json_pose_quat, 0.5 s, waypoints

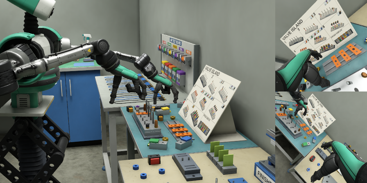R 407 -304 253, 1 -1 -100, 94 35 1, 96, tips 15 -12 123, 23 106 124, 6 106 125, -10 40 66, -21 39 60. L 602 67 129, 1 0 -100, -100 -8 -1, 83, tips 15 2 124, 24 -96 126, 6 -96 126, -10 -40 66, -21 -40 59. Base. Camera 361 -1492 582, 7 97 -25, 100 -8 -2
{"right": {"position": [0.407, -0.304, 0.253], "rotation": [0.007, 0.570, 0.822, 0.000], "gripper": 0.096, "thumb": [0.015, -0.012, 0.123], "index": [0.023, 0.106, 0.124], "middle": [0.006, 0.106, 0.125], "ring": [-0.010, 0.040, 0.066], "little": [-0.021, 0.039, 0.060]}, "left": {"position": [0.602, 0.067, 0.129], "rotation": [0.004, -0.736, 0.677, -0.002], "gripper": 0.083, "thumb": [0.015, 0.002, 0.124], "index": [0.024, -0.096, 0.126], "middle": [0.006, -0.096, 0.126], "ring": [-0.010, -0.040, 0.066], "little": [-0.021, -0.040, 0.059]}, "base": [0.000, 0.000, 0.000]}

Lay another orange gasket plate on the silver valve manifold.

{"right": {"middle": [0.005, 0.106, 0.125]}, "left": {"position": [0.646, 0.026, 0.072], "rotation": [0.007, -0.737, 0.676, -0.006], "thumb": [0.015, 0.002, 0.125], "index": [0.024, -0.095, 0.126], "little": [-0.021, -0.039, 0.059]}}
